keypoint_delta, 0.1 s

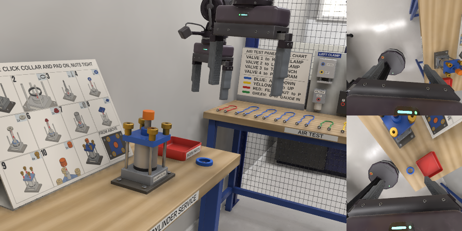R 105 141 973, 0 100 0, -54 0 84, 110. L 122 71 617, 0 100 0, -73 0 68, 110. Base. Camera 358, 2 21 98, 100 -8 0

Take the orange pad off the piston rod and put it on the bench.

R500500500500500499500500499 L500500499 B524548472
